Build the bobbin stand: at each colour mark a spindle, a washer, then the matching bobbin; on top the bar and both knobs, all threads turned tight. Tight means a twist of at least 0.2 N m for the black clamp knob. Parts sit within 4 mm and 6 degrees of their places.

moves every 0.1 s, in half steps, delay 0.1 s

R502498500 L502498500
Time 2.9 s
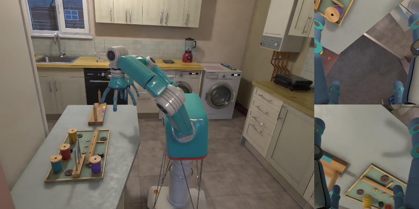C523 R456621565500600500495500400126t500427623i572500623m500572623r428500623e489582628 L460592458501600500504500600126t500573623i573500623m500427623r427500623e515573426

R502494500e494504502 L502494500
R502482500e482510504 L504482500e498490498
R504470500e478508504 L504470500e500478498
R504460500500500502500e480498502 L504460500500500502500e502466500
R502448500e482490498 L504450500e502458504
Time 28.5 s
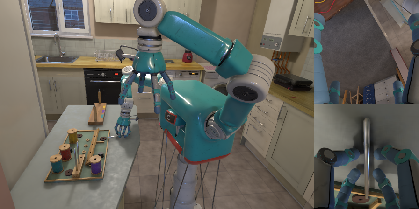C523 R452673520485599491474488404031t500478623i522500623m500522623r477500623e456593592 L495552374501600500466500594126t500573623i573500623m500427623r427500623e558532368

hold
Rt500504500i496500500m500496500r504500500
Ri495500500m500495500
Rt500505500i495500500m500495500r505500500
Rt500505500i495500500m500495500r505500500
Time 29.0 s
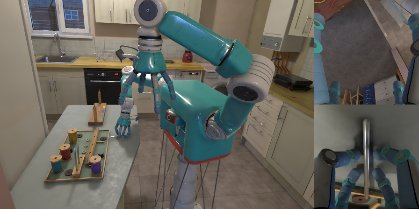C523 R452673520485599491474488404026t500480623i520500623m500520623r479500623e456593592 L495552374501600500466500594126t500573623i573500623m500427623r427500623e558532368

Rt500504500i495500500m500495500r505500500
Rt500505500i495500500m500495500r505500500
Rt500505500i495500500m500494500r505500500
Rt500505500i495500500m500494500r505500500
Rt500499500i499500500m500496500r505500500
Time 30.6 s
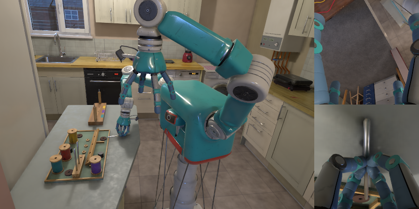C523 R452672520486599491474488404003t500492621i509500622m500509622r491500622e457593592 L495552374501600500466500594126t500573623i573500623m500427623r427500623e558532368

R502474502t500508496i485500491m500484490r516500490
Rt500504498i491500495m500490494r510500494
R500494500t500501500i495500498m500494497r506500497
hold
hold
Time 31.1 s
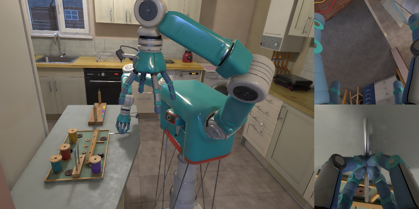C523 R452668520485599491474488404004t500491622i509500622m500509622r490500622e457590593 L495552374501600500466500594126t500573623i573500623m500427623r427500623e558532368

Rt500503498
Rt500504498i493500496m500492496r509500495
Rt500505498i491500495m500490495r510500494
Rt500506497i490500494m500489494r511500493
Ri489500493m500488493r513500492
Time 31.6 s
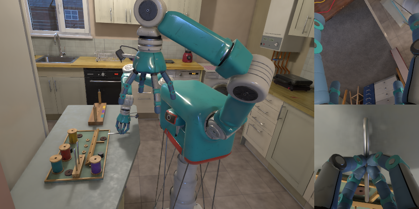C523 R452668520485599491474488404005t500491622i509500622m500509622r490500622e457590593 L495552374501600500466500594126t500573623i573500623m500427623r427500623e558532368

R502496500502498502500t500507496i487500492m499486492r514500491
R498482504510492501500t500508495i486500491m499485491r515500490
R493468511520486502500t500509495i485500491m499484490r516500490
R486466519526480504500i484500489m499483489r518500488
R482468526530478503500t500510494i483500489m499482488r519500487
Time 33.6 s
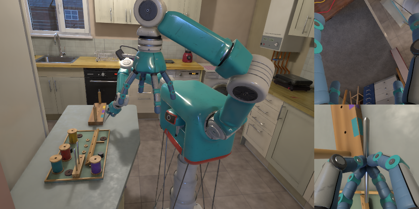C523 R429648551454567559534574442003t500492621i509500622m500508622r491500622e454580585 L495552374501600500466500594126t500573623i573500623m500427623r427500623e558532368

R475488536530478501500
R475488538530478501500e507492509
R477488538530478503500e507492509
R477488538530476503500e509496511
R477490538530476503500
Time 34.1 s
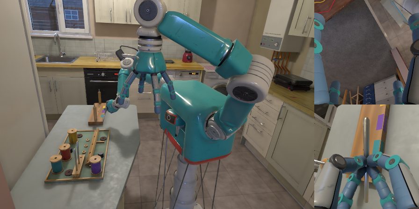C523 R421645562440547564540587473003t500492621i509500622m500508622r491500622e455579587 L495552374501600500466500594126t500573623i573500623m500427623r427500623e558533368

R475490540530478503500
R475490540528478504500
R477490538528478504500
R477492538530478503500
R475492540530478503500e520504528
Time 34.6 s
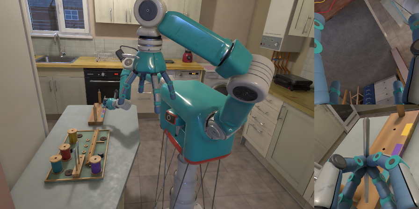C523 R414643572425527560539592508003t500492621i509500622m500508622r491500622e459578592 L495552374501600500466500594126t500573623i573500623m500427623r427500623e558532368

R475492540530478503500e529516540
R475492540530476503500e536516545
R475490540530476503500e538516541
R475492540530478503500e540514541
R475494540530478503500e539516537
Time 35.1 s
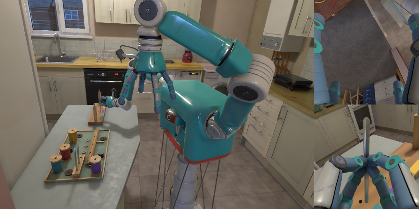C523 R406641583413509548531585542003t500492621i509500622m500508622r491500622e467582602 L495552374501600500466500594126t500573623i573500623m500427623r427500623e558532368

R475496540530478503500e537508533
R475498540528478502500m501476482e532506525
R483502532522482502500e521508516
R490504519516486503500e511508509
R495504508
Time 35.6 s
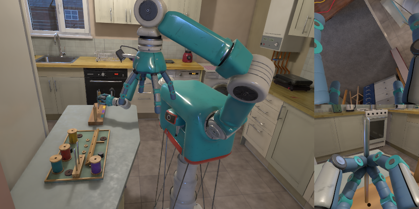C523 R399641592405496531519572567003t500492621i509500622m500508622r491500622e475585610 L495552374501600500466500594126t500573623i573500623m500427623r427500623e558532368

R498500502502498500500
hold
hold
R500508502
R498516502498500498500
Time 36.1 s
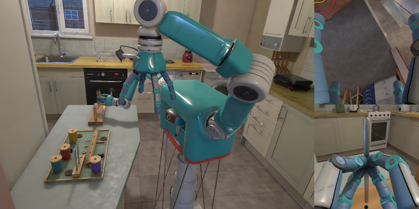C523 R398642593404495529517570569003t500492621i509500622m500508622r491500622e476585610 L495552374501600500466500594126t500573623i573500623m500427623r427500623e558532368

R498518500
R498514500
R500512502
R502512502
R502514500
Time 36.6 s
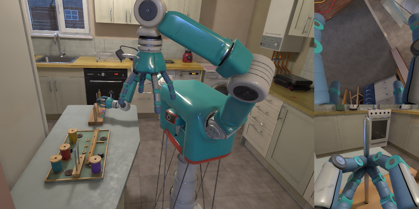C523 R398647593404496529518571568003t500492621i509500622m500508622r491500622e473588609 L495552374501600500466500594126t500573623i573500623m500427623r427500623e558532368

R502516500
R502518500
R502518500
R500512500
hold
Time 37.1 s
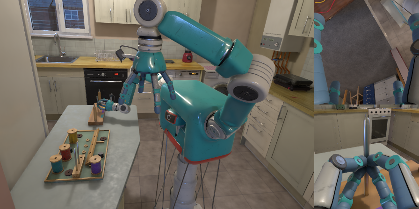C523 R398652593404496529518571568003t500492621i509500622m500508622r491500622e470591607 L495552374501600500466500594126t500573623i573500623m500427623r427500623e558532368

hold
R502500502
Rt500512493i480499487m501481488r518499488
Rt500504498i493500496m500493497r507500497
Rt500499500i501500500m500501500r499500500
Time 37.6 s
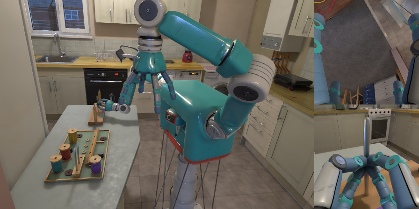C523 R398652593404496529518571568003t500492621i509500622m500508622r491500622e470591607 L495552374501600500466500594126t500573623i573500623m500427623r427500623e558532368

Rt500498500i502500500m500502500r498500500
Rt500497500i503500500m500503500r497500500
Rt500496500i504500500m500504500r496500500
Rt500489501i511500500m500513500r488500500
Rt500490501
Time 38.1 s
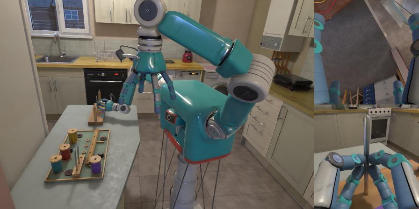C523 R398652593404496529518571568011t500487622i513500622m500512622r487500622e470592607 L495552374501600500466500594126t500573623i573500623m500427623r427500623e558532368

Rt500492501i508500501m500509501r492500501
Rt500496501i505500501
hold
hold
R506498498
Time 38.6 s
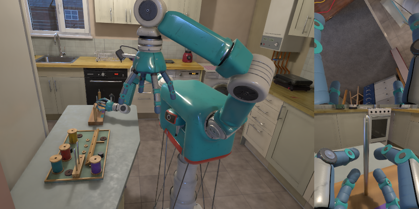C523 R398652593404496529518571568032t500477623i523500623m500523623r477500623e470592607 L495552374501600500466500594126t500573623i573500623m500427623r427500623e558532368

R514496495
R527488492
R537478487500500498500
R530460479497500488500
R521446468492500477500
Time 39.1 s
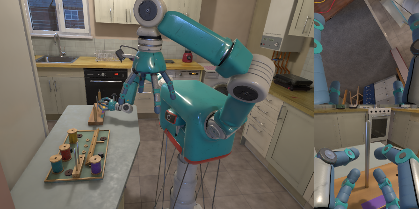C523 R404650590404499529520571568032t500477623i523500623m500523623r477500623e472590609 L495552374501600500466500594126t500573623i573500623m500427623r427500623e558532368

R520446450489500469500
R521454436491498467500
R520460428491498465500
R520466424489498465500
R520470422489498465500
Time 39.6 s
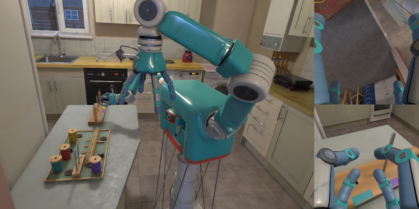C523 R410638575409530527541567562032t500477623i523500623m500523623r477500623e482579613 L495552374501600500466500594126t500573623i573500623m500427623r427500623e558532368

R518474422489498465500
R513478421489500463500
R511480421489500463500e457472462
R509480421489498465500e456468454
R505482421489498465500
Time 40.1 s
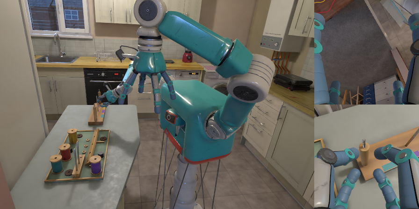C523 R414633552424561522561555557032t500477623i523500623m500523623r477500623e475573607 L495552374501600500466500594126t500573623i573500623m500427623r427500623e558532368

R503486421489500463500
R501486420489500463500
R499486418489500465500
R495488418489498465500
R491490420489498463500
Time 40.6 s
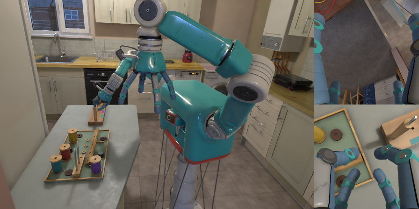C523 R416629530449585514576537553032t500477623i523500623m500523623r477500623e463566591 L495552374501600500466500594126t500573623i573500623m500427623r427500623e558532368

R489492421489500463500
R485494421491500465500
R481494421491498465500
R477498422489498465500
R474502426489500467500
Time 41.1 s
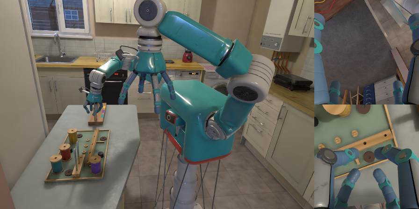C523 R413628507482598506584513552032t500477623i523500623m500523623r477500623e452566572 L495552374501600500466500594126t500573623i573500623m500427623r427500623e558532368

R477506446492500473500
R483506465493500483500e484516457
R491504485495500492500e494506478
hold
hold
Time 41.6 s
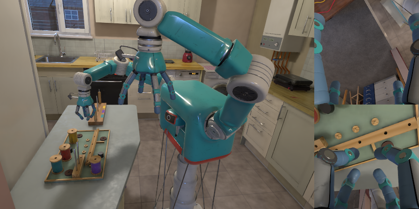C523 R409630495500600500585500552032t500477623i523500623m500523623r477500623e446571557 L495552374501600500466500594126t500573623i573500623m500427623r427500623e558532368

hold
B500500504
B500500516
B500500534
R504496498 L506496499 B500501549
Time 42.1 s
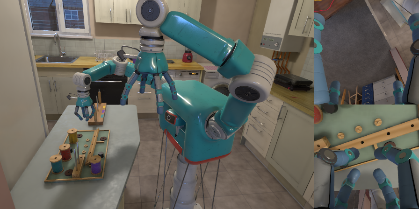C523 R408630492500600500584500555032t500477623i523500623m500523623r477500623e445571556 L498552373501600500463500593126t500573623i573500623m500427623r427500623e560532368

L506498498 B500503559
R500498496 B500504564
B500506566
B500508560
B500511549
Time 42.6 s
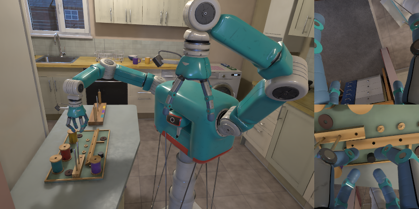C523 R410630460500600500569500572032t500477623i523500623m500523623r477500623e431571532 L524552365501600501443500582126t500573623i573500623m500427623r427500623e584533374

B501513536
B501514522
R500498502
R499498506 L498496504
hold
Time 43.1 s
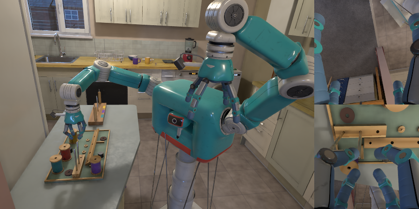C523 R412630448500600500562500578032t500477623i523500623m500523623r477500623e426571520 L534552363501600501436500577126t500573623i573500623m500427623r427500623e596533380

hold
L502498500
hold
hold
hold
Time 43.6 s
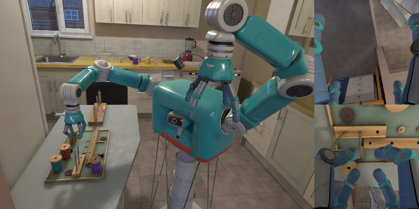C523 R412630448500600500562500578032t500477623i523500623m500523623r477500623e426571520 L534552364501600501436500577126t500573623i573500623m500427623r427500623e596532380

R507508491 B500500500
R512520481500498500500
R515532483
R507540491
R504540498
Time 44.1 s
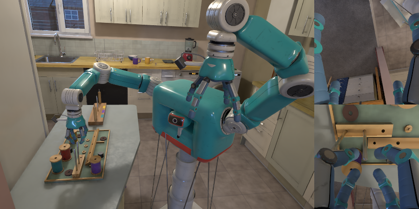C523 R414636445500600500562500579032t500477623i523500623m500523623r477500623e426573517 L535552364501600501436500577126t500573623i573500623m500427623r427500623e596532380

R502528500
R502512502
R502502502
hold
hold
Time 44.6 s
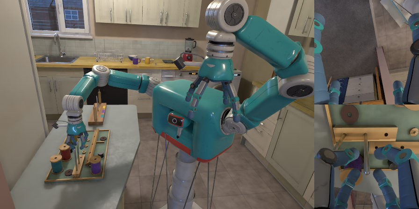C523 R414641445500600500562500579032t500477623i523500623m500523623r477500623e425577516 L534552364501600501436500577126t500573623i573500623m500427623r427500623e596532380

Rt500505500i496500500m500496500r504500500
Ri495500500m500495500r505500500
R500496502t500505500i495500500m500495500r505500500
Rt500505500i495500500m500495500r505500500
Rt500505500i495500500m500495500r505500500
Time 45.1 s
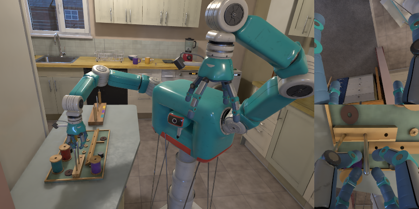C523 R414641445500600500562500579022t500483623i519500623m500518623r482500623e425577516 L534552364501600501436500577126t500573623i573500623m500427623r427500623e596532380

Rt500505500i495500500m500495500r505500500
Rt500505500i495500500m500495500r505500500
Rt500505500i494500500m500494500r506500500
Rt500505500i494500500m500494500r506500500
Rt500505500i494500500m500494500r506500500
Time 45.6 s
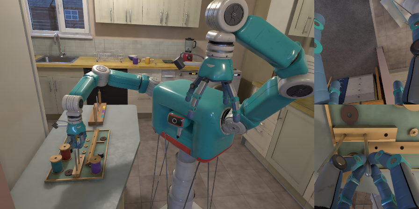C523 R414641445500600500562500579007t500490623i511500624m500511624r489500624e425577516 L534552364501600501436500577126t500573623i573500623m500427623r427500623e596532380

Ri494500499m500494499r506500499
Rt500502499i497500499m500497499r504500499
R502498500t500508495i488500493m500488493r511500494
Rt500515491i479500486m500479486r519500487
Rt500518487i474500481m500474481r524500481
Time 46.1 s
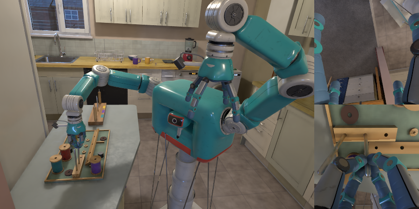C523 R414641445500600500562500579003t500493624i509500624m500509624r493500624e425577516 L534552364501600501436500577126t500573623i573500623m500427623r427500623e596532380

R502492502t500515490i478500485m500478485r520500485
R502486502t500512492i482500488m500482488r516500489
R502478500t500512493i482500489r516500490
R500476500
R500484502
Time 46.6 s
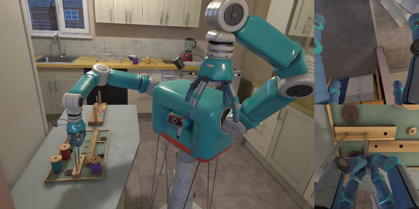C523 R414639445500600500562500579002t500493623i508500623m500508623r493500623e425576516 L534552364501600501436500577126t500573623i573500623m500427623r427500623e596532380

hold
hold
hold
R502480500e504488498
R502462500e506480498
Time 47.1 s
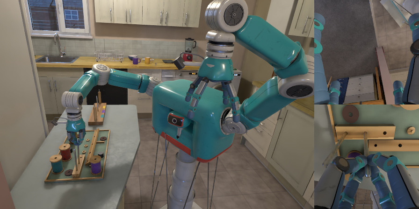C523 R414637445500600500562500579002t500493623i508500623m500508623r493500623e426575517 L534552364501600501436500577126t500573623i573500623m500427623r427500623e596532380

R502442502500510500500e508472499
R498428504500520500500e510468503
R487418517500528500500e511462513
R477416536500532500500
R465430561500534500500
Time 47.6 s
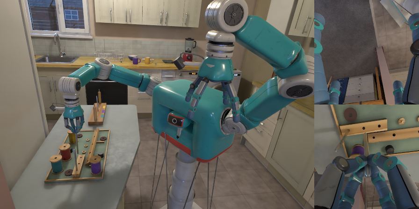C523 R412620447500600500574500568002t500493623i508500623m500508623r493500623e428567518 L534552364501600501436500577126t500573623i573500623m500427623r427500623e596533380

R458452578500534500500
R455470590502534500500
R460480594502532500500e502492572
R464488597500532500500e504494574
R466494599500534500500e509500578
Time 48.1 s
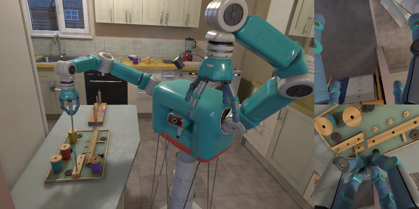C523 R400610470500600500591500541002t500493623i508500623m500508623r493500623e428563534 L534552364501600501436500577126t500573623i573500623m500427623r427500623e596532380

R470500599500534500500e510504575
R474502601500534500500e515506577
R478506600502534500500e516508571
R483510602502534500500e522510572
R487512601502532502500
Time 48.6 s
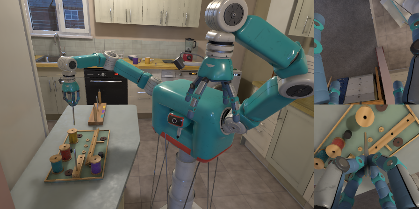C523 R392611497501600500600499509002t500493623i508500623m500508623r493500623e431564556 L534552364501600501436500577126t500573623i573500623m500427623r427500623e596532380

R491512603500532502500
R495514603500534500500
R497516603502534500500
R501516602502534500500
R507518602500534500500
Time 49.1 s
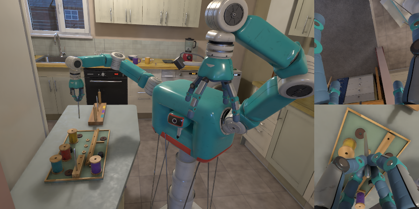C523 R389616525500600500597500477002t500493623i508500623m500508623r493500623e438568575 L534552364501600501436500577126t500573623i573500623m500427623r427500623e596533380

R511520601500534500500
R513520601500534500500
R517520601502534500500
R520520599502532500500
R524520592500532500500
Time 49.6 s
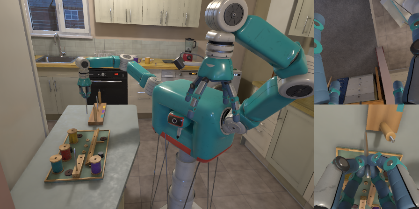C523 R391623553500600500585500447002t500493623i508500623m500508623r493500623e450573591 L534552364501600501436500577126t500573623i573500623m500427623r427500623e596533380

R525518584500530500500
R524514566500522500500e541514529
R518508545500516500500e526518520
R510502521e515508511
hold
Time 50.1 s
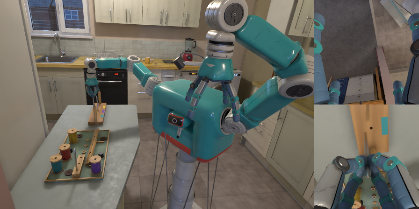C523 R396627571501600500571499430002t500493623i508500623m500508623r493500623e462577601 L534552364501600501436500577126t500573623i573500623m500427623r427500623e596532380

R500498500
hold
R502500500
R508512501500500498500
R514524503500500496500i482499488m501482489r516499490
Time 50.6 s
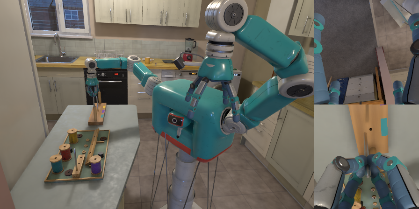C523 R396628571501600500571499430002t500493623i508500623m500508623r493500623e462577601 L534552364501600501436500577126t500573623i573500623m500427623r427500623e596532380

R512526503498500496500
R508522503
R506520501
R502518500
R500518502
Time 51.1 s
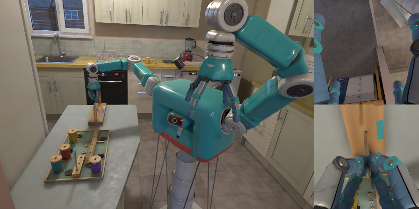C523 R399635572503600499571497430002t500493623i508500623m500508623r493500623e464577602 L534552364501600501436500577126t500573623i573500623m500427623r427500623e596532380

R500520502
R502522500
R502522500
R500514500
R500502500
